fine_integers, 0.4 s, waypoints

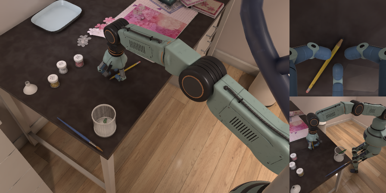R 598 402 874, 11 6 -99, 87 48 12, 24, tips 0 -20 132, 18 11 133, -17 10 132. Camera -98 486 1685, 56 -19 -81, -22 -97 8
59778,40221,87419,15588,26504,1666,2444,0,-2009,13202,1766,1052,13277,-1723,1016,13210

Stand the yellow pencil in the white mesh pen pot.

59798,40245,85558,15588,26496,1732,2439,0,-2003,13202,1785,968,13275,-1732,1010,13185
